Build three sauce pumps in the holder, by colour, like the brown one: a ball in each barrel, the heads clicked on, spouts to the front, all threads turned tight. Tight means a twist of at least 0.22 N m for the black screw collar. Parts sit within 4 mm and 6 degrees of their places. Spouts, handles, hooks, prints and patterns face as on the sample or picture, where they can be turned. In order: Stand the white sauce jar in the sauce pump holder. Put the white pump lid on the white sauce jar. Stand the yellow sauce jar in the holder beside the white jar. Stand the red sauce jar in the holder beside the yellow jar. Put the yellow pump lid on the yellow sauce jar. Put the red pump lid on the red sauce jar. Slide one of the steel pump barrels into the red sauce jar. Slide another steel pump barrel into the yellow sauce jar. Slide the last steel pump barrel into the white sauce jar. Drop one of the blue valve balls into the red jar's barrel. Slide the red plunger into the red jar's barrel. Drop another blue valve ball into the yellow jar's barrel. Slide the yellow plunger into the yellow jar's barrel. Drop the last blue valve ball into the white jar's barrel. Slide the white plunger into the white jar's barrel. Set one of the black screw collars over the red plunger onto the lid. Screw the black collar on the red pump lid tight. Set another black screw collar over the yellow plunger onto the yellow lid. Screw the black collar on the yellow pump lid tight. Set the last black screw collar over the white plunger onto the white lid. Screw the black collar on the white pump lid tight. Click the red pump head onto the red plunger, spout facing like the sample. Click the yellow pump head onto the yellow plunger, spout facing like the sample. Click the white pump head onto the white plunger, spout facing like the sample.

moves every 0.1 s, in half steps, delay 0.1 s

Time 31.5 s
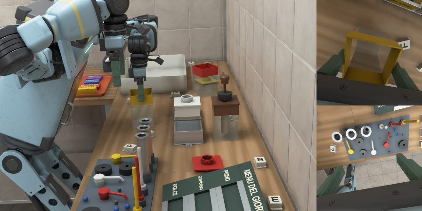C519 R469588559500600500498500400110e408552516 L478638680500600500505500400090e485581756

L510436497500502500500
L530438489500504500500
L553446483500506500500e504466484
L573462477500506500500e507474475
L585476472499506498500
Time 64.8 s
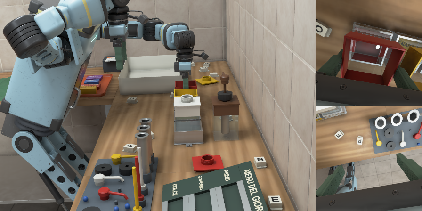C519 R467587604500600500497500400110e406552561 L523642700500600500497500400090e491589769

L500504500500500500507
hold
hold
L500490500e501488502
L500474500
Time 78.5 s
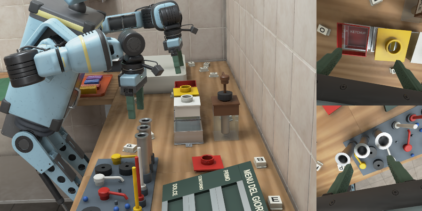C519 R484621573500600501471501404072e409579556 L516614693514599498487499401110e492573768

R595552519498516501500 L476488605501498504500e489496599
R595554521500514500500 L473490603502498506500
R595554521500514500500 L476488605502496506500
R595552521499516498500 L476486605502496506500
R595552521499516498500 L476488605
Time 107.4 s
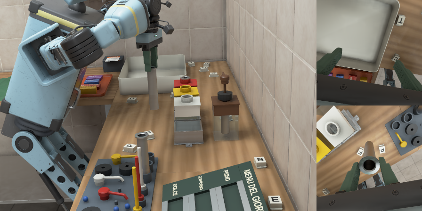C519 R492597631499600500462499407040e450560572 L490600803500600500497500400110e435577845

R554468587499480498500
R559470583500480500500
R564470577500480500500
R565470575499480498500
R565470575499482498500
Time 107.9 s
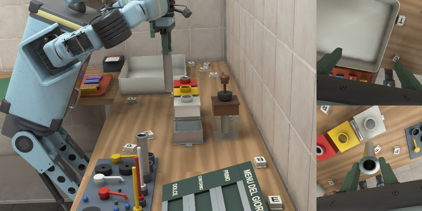C519 R508588654500600500481499402040e469553593 L490600803500600501497501400110e435577845

R563474574500482500500e543480585
R558482565502482499500e535486577
R539504541501488498500e522496548
R520522517499492498500
R507518502
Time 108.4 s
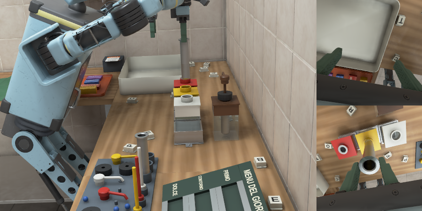C519 R522585670500600500495500400040e477550610 L490600803500600500497500400110e435577845

hold
R500498500
hold
R498500501
R492510500
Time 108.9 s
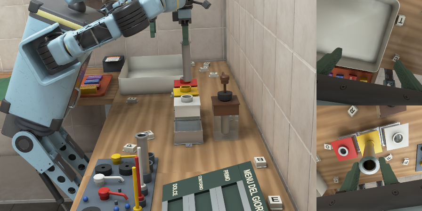C519 R522587671500600500497500400040e477551610 L490600803500600500497500400110e434577845

R486520502
R488524501
R494524500501500502500
R498526501
R500532500
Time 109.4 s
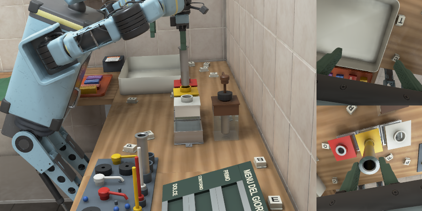C519 R520593671500600500497500400040e477554608 L490600803500600500497500400110e434577845

R500544500
R500554500
R499558498
R502558499498500501500
R500560500
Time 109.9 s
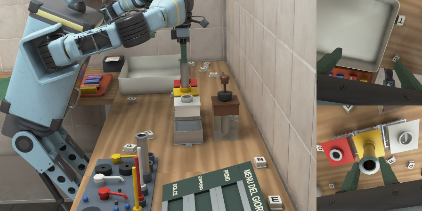C519 R520607671500600500497500400040e479562605 L490600803500600500497500400110e434577845

R500560500e503520495
R499560498e503522495
R500556500
R500546500
R500536500
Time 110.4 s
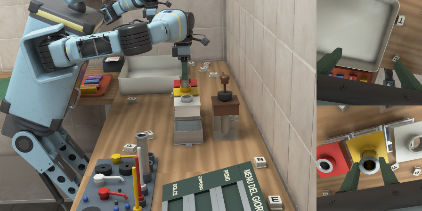C519 R520623671499600500497500400040e480569604 L490600803500600500497500400110e435577845

R500526500
R500520500
R500508500
hold
hold
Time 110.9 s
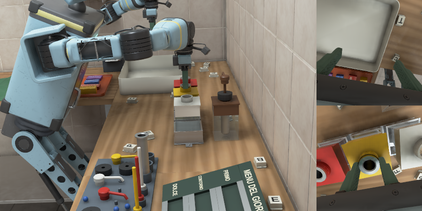C519 R520629671499600500497500400040e480571604 L490600803500600500497500400110e435577845

hold
hold
R500498500500500500512
hold
hold
hold
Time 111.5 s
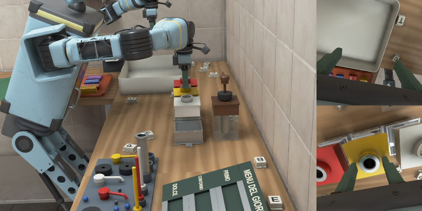C519 R520629671499600500497500400052e480571604 L490600803500600500497500400110e435577845

R500498500
R498484499
R495470491500502500500
R487470462500506500500
R476478432500510500504
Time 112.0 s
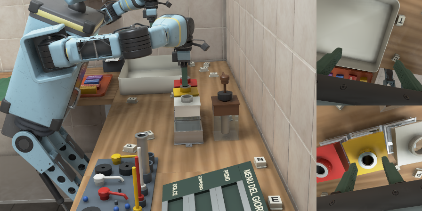C519 R519624667499600499495499400052e478569601 L490600803500600500497500400110e435577845

R470488411500512500500
R466494402500514500500e442494419
R466496402500514500500
R466496402501514502500
R466496402501512502500
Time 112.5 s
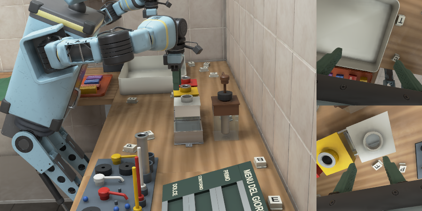C519 R510622641500600500482500402056e462569580 L490600803500600500497500400110e435577845

R465496400500512500500
R465496400498514501500
R464496402498514501500
R466496402500512500500e420506454
R466496402500512500500
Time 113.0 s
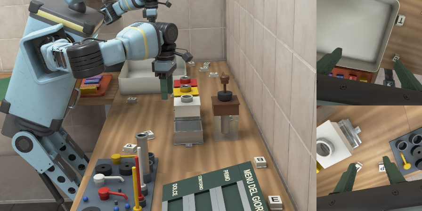C519 R501621614500600500470500405056e441572565 L490600803500600500497500400110e435577845

R466496402500514500500
R466498404498514501500
R465498400498514501500
R465496400500512500500
R466496402500512500500
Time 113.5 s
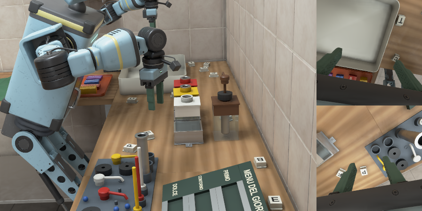C519 R491619586500600500458500409056e420577558 L490600803500600500497500400110e435577845

R464496402500514500500
R465498406500514500500
R470498415498512501500
R477498436498508501500
R486498458500506500500
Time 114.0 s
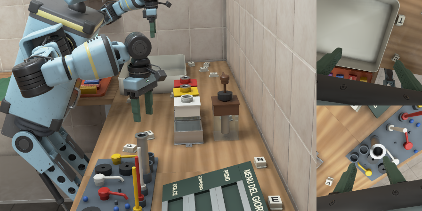C519 R483619563500600500449500414056e408581556 L490600802500600500497500400110e435577845

R494498479
R498500492
hold
hold
R501518502
R501536502
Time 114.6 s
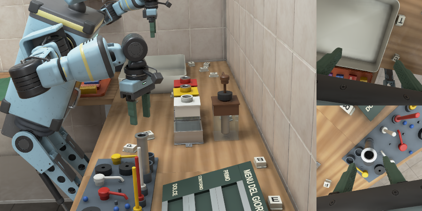C519 R482619560501600500447500415056e406581556 L490600803500600500497500400110e435577845

R500550500
R500554500
R500542500
R502526499
R500512500
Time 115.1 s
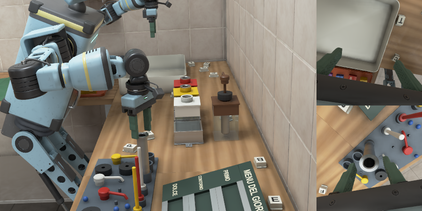C519 R482631560500600500447500415056e405582556 L490600803500600500497500400110e435577845

hold
R500500500
hold
R500500500498500501460
R500500500498500501460
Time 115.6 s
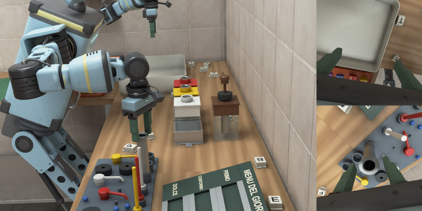C519 R482632560500600500447500415046e405582556 L490600803500600500497500400110e435577845

R500500500500500500460
R500500500500500500490
R500500500500500500490
R500500500500500500490
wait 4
R501484502
R501464502
R501444502502498499500
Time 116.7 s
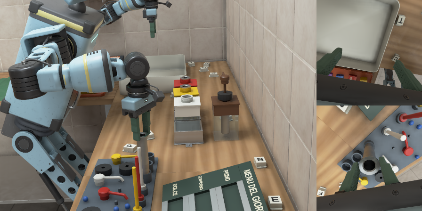C519 R483630560500600500447500415041e405582556 L490600802500600500497500400110e435577845

R502432506502496499500
R509428518500492500500
R518430534500490500500
R529442556500488500500
R536454575500486500500
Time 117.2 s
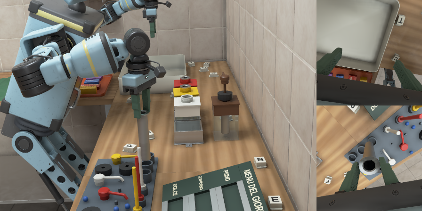C519 R485612566500600500453500412041e413579557 L490600802500600500497500400110e435577845

R541462584500486500500e559472510 Le501500502
R542464588500486500500e562466513 Le501500502
R544464587500486500500e563468517
R541468586500484500500e567470523 Le499494502
R542464588500484500500
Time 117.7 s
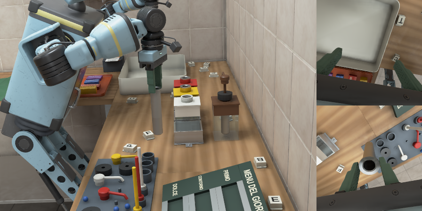C519 R496602589499600500466500406041e430571561 L490600802500600500497500400110e434577845

R542464588500486500500
R544466587501486498500
R544466587501486498500
R541466586500486500500
R542466588500484500500e563458555
